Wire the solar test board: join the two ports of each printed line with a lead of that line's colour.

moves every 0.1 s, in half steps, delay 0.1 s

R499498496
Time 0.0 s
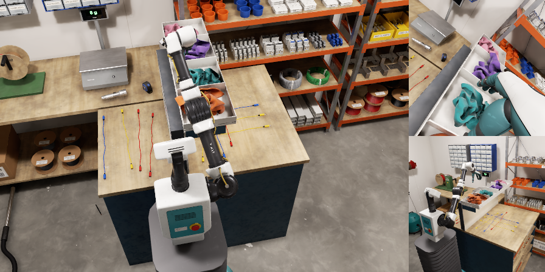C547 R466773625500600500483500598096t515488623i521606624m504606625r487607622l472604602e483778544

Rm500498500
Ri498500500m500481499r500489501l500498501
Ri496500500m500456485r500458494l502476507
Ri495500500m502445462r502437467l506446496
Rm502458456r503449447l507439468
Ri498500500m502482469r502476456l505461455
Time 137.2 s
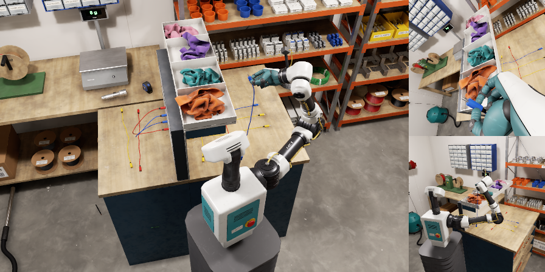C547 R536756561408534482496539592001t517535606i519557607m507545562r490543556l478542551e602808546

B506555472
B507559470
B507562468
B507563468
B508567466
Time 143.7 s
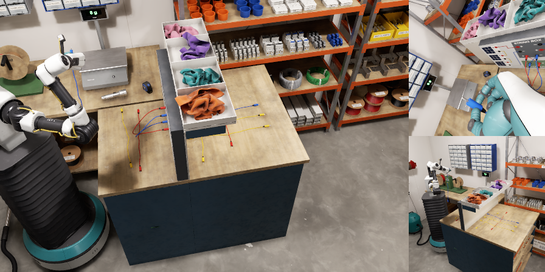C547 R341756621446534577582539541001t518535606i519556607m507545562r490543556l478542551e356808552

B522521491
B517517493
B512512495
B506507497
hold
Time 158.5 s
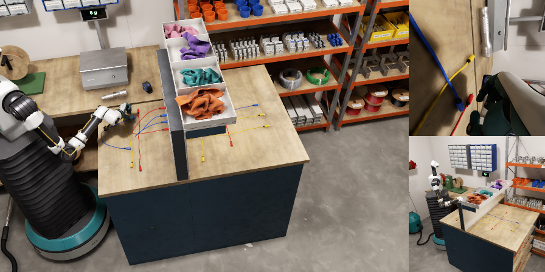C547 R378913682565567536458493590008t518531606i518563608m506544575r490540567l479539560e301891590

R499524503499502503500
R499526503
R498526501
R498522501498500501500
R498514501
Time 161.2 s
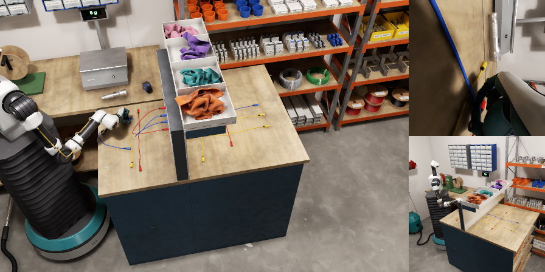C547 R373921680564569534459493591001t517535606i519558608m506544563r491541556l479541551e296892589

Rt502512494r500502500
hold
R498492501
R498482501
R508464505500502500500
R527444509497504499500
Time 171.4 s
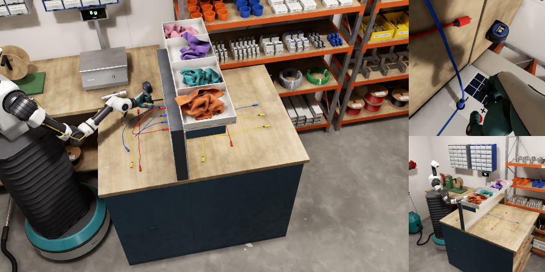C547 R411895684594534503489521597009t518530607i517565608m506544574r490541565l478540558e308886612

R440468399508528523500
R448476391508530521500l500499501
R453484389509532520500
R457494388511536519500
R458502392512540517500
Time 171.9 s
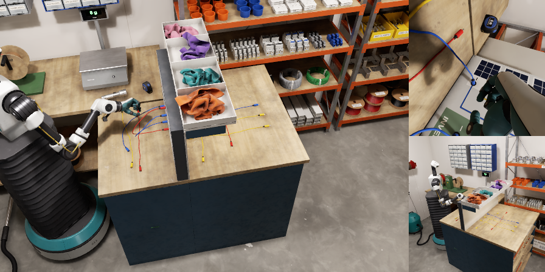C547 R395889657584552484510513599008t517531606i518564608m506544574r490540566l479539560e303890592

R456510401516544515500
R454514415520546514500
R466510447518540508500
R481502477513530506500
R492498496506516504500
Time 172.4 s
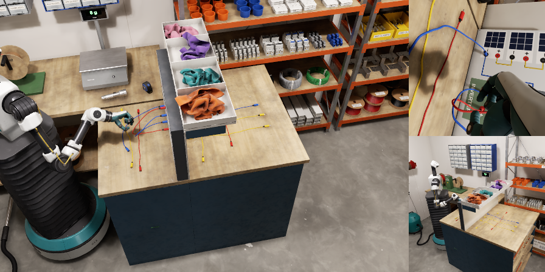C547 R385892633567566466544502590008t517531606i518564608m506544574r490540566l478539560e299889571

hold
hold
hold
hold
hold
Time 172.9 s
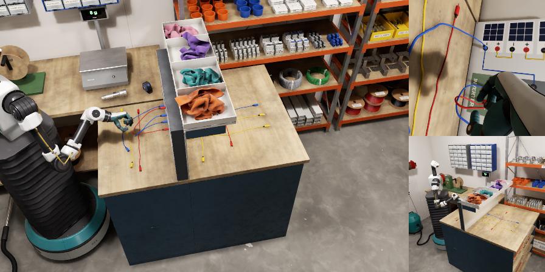C547 R384892632563568463550500587008t517531606i518564608m506544574r490540566l478539560e298889573

R499498503
R499500504
hold
hold
hold
B497503503
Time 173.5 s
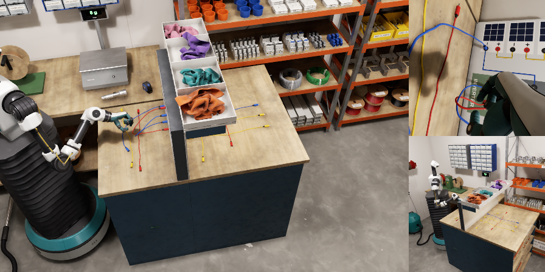C547 R384892632563568463550500587008t517531606i518564608m506544574r490540566l478539560e297890573

B490510513
B481519524
B475525531
B476524529
B483517521
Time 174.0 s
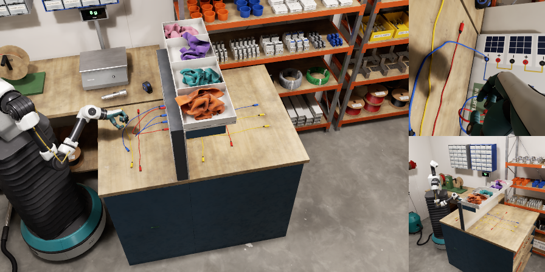C547 R374892640565569467545500589008t517531606i518564608m506544574r490540566l478539560e290890576

R508502499500500500500 B493508509
hold
hold
hold
hold
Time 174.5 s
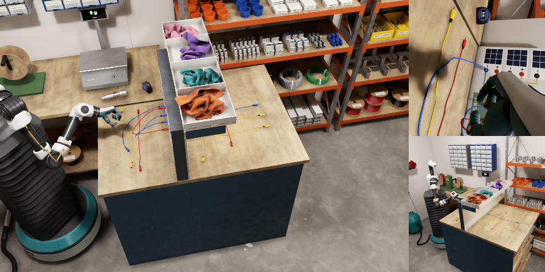C547 R367893644566568470542500591008t517531606i518564608m506544574r490540566l478539560e286889577

hold
hold
hold
hold
hold
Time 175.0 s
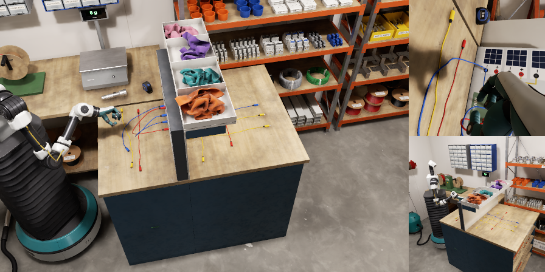C547 R366892644567568470542500591008t517531606i518564608m506544574r490540566l478539560e286890577

R501500497501508502500
R505504490501518502500
R517516466501530502500
R529526440503538501500
R535532421504540499500
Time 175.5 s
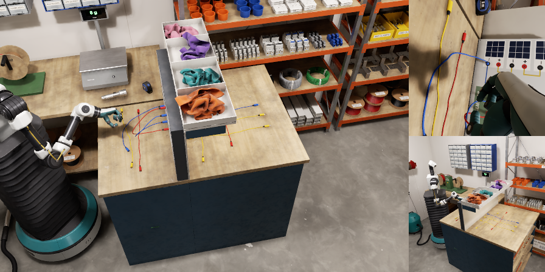C547 R368894641561569463552500585008t517531606i518564608m506544574r490540566l478539560e286890578

R534536417502536495500
R528546426502534493500
R522556437502534493500
R512554464502526493500
R503546486500516494500
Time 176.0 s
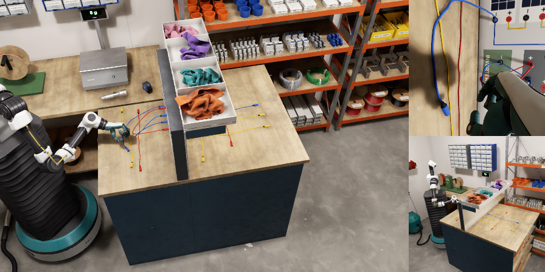C547 R376904622550569448575496566008t517531606i518564608m506544574r490540566l478539560e291884566

R499524498
hold
R498498501500500500500
hold
R499498503
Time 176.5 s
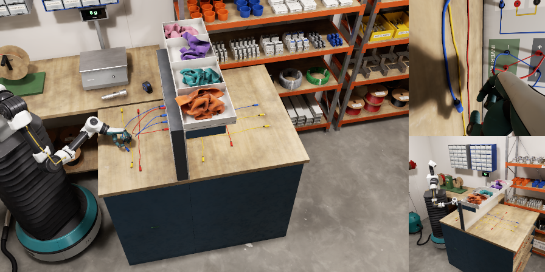C547 R377912618546568443581493558008t517531606i518564608m506544574r490540566l478539560e288886568

R498506501
R497514499
R497522497
R497526497
R497530499
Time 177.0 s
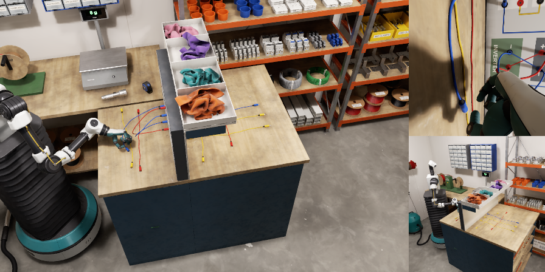C547 R377915618546568443581493558008t517531606i518564608m506544574r490540566l478539560e287886568

R498528501
R499520503
R499512503
hold
R500502500
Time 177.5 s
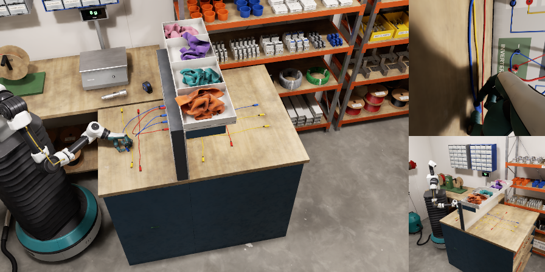C547 R376922617546568443581493558008t517531606i518564608m506544574r490540566l478539560e285888569

R503502501t502499501
hold
R503502503
R504502505t503499501
hold
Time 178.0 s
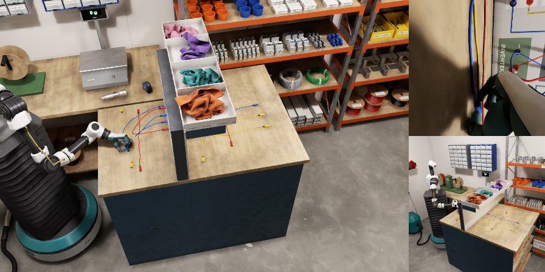C547 R377922618546568443581493558008t516531606i518564608m506544574r490540566l478539560e285888569

Rt504499502
R500502500
hold
R500502500
Rt504500501
R500500500
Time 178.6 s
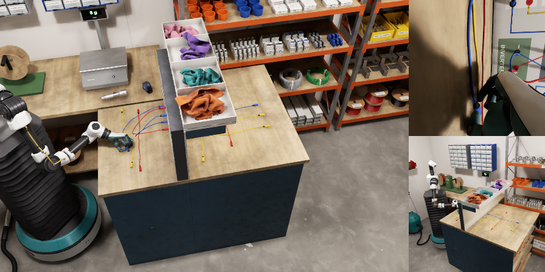C547 R377922618546568443581493558009t517530606i518564608m506544574r490540566l478539560e286888569

R500498500t504500501
Rt504500501
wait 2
Rt500505500i500495500
Ri501495500
Ri501495500
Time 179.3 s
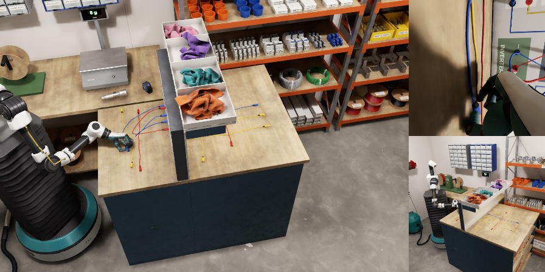C547 R377921618546568443581493558008t518530607i518563608m506544574r490540566l478539560e286887569

Rt500502500i501495500
Rt500497500i500499500
Rt501507495i501491494m500500499r500501498l501500499
Rt503517489i504483487m500500497r500500497l501500497
Rt503521487i504481486r500500497
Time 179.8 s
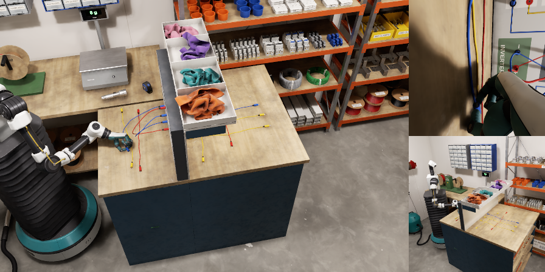C547 R377922618546568443581493558002t517533606i518558607m507544574r490540566l479539560e286888569

R496496506t503518490i504484489m500500497r500500497l501500497
R491494512t503520488i504481487m500500497r500500497l501500497
R486492520t503518489i504483489m500500497r500500497
R484488525t502514492i503487492m500500497r500500497l500500498
R486488520t500510494i502491495m500500497r500501497l500500498
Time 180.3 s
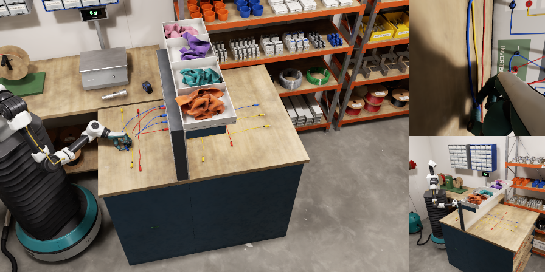C547 R376921620546568443581493558002t519534606i518557607m507544569r490540561l479539555e284889571

Rm500500497l500500498
Rm500500497r500501498l500501498
Rt500513493i502488494m500500497
hold
Rm500501498r499501499l500501499
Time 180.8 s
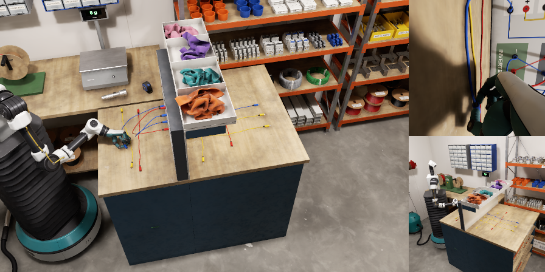C547 R374920622546568443581493558002t518534606i520558608m507544564r490541557l479540552e283890574

hold
hold
Rt502512494i500487492r500502499l500501499
R499496503
R499486503
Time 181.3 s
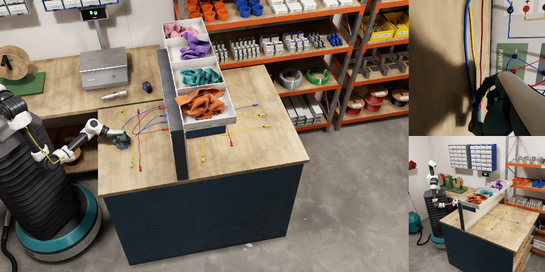C547 R374920622546568443581493558001t517535606i521557609m507545562r490542556l478541551e283890574

R501470504
R510440511499496503500
R520416520497490510500
R534402535494480517500t504512494
R545402548491470522500
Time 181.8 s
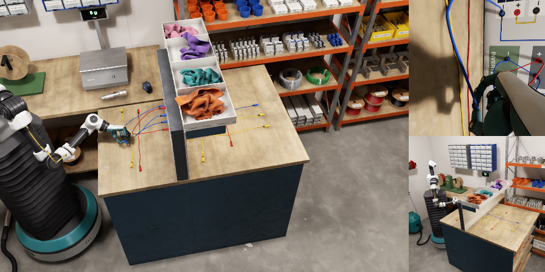C547 R377909624546569444579496561001t517535606i523557608m507545562r490543556l478542550e289888574

R553406559489460523500t504514493i499486491
R557414562493454522500t504516491i499484489
R557416562496450518500t504519489i501482487
R558416560499446515500t503522485i505481486
R560416555505444509500t502525483i505479484
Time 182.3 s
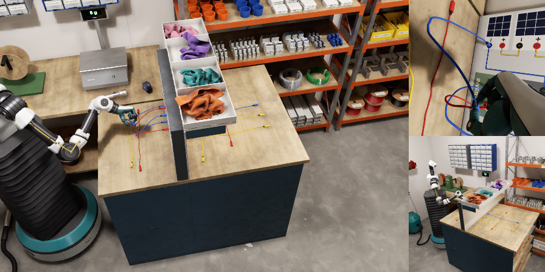C547 R389889637550574454556513582002t520534607i518557608m507545562r490543556l478542550e312876581

R565414549509444501500t503527480i506477482
R567414539511446496500
R573416531514446491500
R578428521517452488500
R577442512518460485500
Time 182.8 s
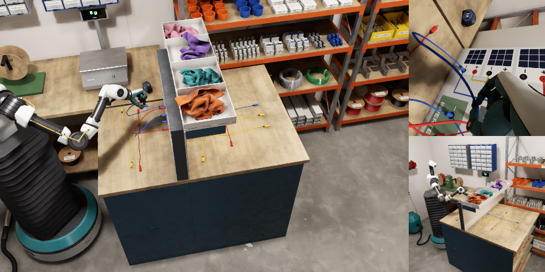C547 R409865652564576489505510599002t520534607i518557608m507545562r490543556l478542550e329858582

R562462507514470486500
R542480504509482490500
R520492503t502525481i505478483
Rt501522485i504481487m500501499r500500499
R496498499502500499500t500517489i503485490m500501498r500501498l500501499
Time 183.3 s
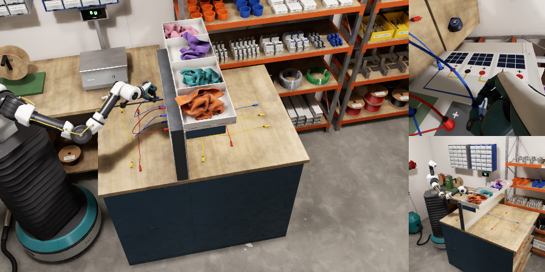C547 R424857655571570512482500598002t520534607i518557608m507545562r490543556l478542550e335850585

Rt500513492i502488493m500501499
Rr499500500
Ri501488492m500499501r500500501l501500501
hold
hold
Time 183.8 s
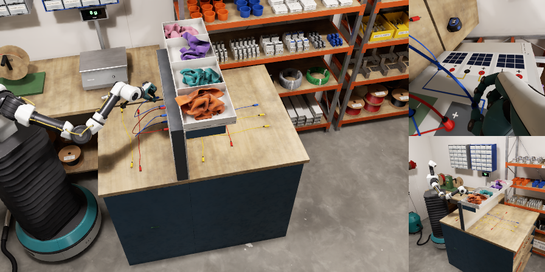C547 R424857655571570513482499598002t518534606i522557609m507546561r490544555l478543550e335850584

R496496499
hold
hold
hold
hold
R499496498498498505500
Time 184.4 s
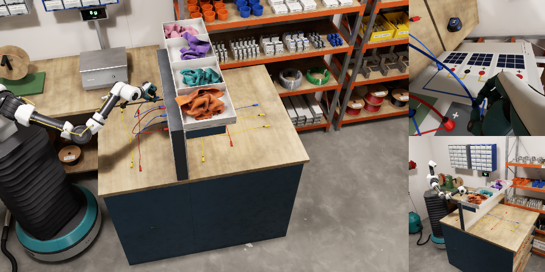C547 R424857655571570513482500598002t518534607i518557608m507545562r490544556l478543550e334850584

R502494499497496510500
R504494501498496511500
R503494501498496511500
R503494501498496511500
R503494501497496510500
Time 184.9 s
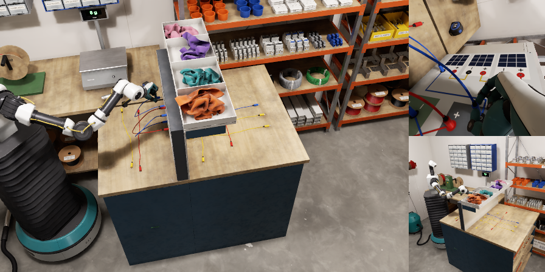C547 R425857655566574513480500598002t518534607i518557608m507545562r490544556l478543550e336848589

R502496499498498507500
R500496500
R504496501
R507494502
R504496501
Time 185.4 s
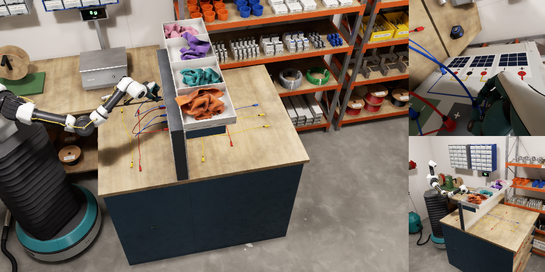C547 R426857655560579514478500598002t518534607i519557608m507545562r490544556l478543550e338845595

hold
hold
R497496499
hold
hold
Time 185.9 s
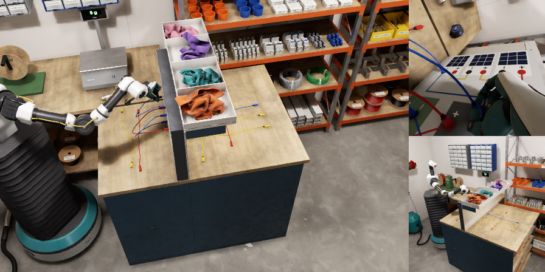C547 R427857655560579514478500598002t518534607i519557608m507545562r490544556l478543550e338845596

R497494499499500503500
R500494500499500504500
R503494501499500504500
Rt502515492i503487492m500500501r500499500l500499500
R502496499t501517490i503485490
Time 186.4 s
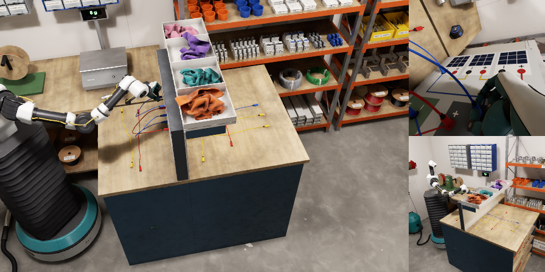C547 R428856655558580513478500598002t518534607i519557608m507545562r490544556l478543550e338843598

R502496499t502520488i504483488
R502496499t502522485i504480486
Rt503525483i505478483
Rt503527481i506477481
hold
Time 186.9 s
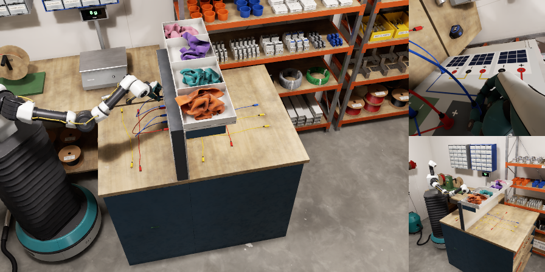C547 R429856656558580513478500598002t519534607i519557608m507545562r490543556l478542550e339842600

Rt502521487i504481487
Rt500508496i501493496
Rt500499499i500501500
Rt500496500i500503500
Rt500494501i500505500
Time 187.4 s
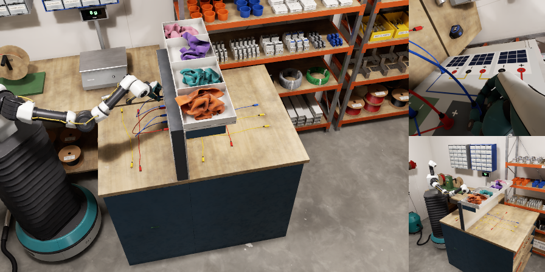C547 R429856656558580513478500598002t519534607i518557608m507545562r490543556l478542550e339842600

Rt499494500i499508500m500499505r500498504l501498502
Rt499498499i499505500m500499506r500499504l501498505
Rt499501499m500500506r500498507
R495496498501500497500m500500506l500499506
R493498498503502480500m500500505r500500504
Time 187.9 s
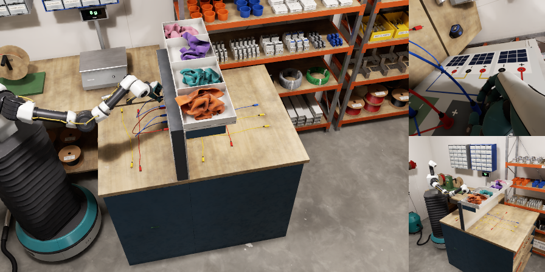C547 R429857656558580513478500598011t518528606i517565608m507544568r490541560l479540554e339842600

R490500497507502461500m500499504r500500502l500500504
R484502497508502452500r500500502
R484500497510502452500
R485502501510502452500r500500502
R487502500510502452500
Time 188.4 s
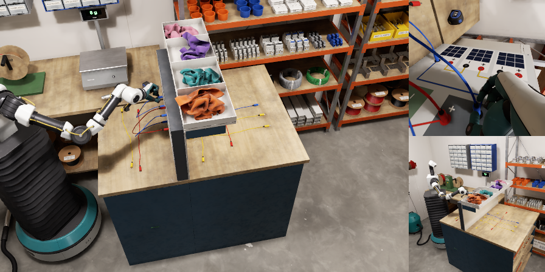C547 R428857655580558516480501598009t518529606i517565608m507543574r490541565l478539560e333851582

R487502500509504450500
R487500500510504452500
R490500502506500470500
R496498501502500489500
hold
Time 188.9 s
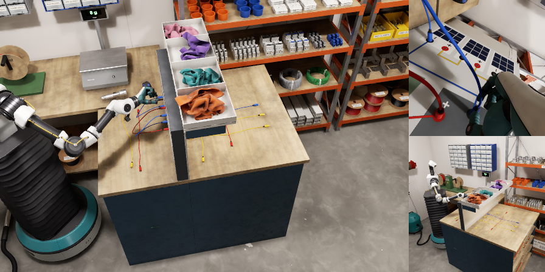C547 R426856655596522517482500598009t518529606i517565608m507543574r490541566l478539560e326859571

hold
hold
hold
R495496498t500505500i501495500
R493496498
Ri501495500
